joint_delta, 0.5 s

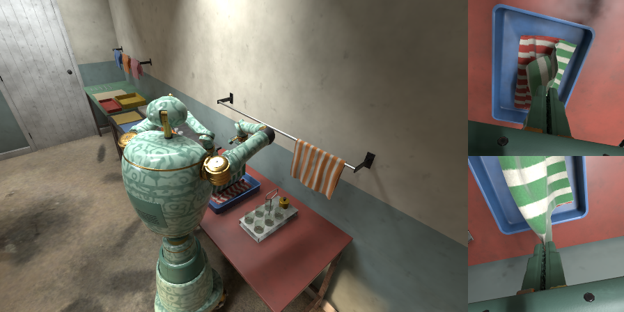R joints 108 25 -115 83 -108 84 -123, 550 -158 249, 12 -6 -99, 43 90 0, 2. L joints 113 3 -109 114 -109 77 61, 331 -45 254, 12 -5 -99, 43 90 1, 2. Torso joints 401. Base. Camera -661 -631 1084, 76 34 -55, 42 -91 2

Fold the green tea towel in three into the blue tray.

R485537488538481473519503 L481449483475486478541498 B500500500
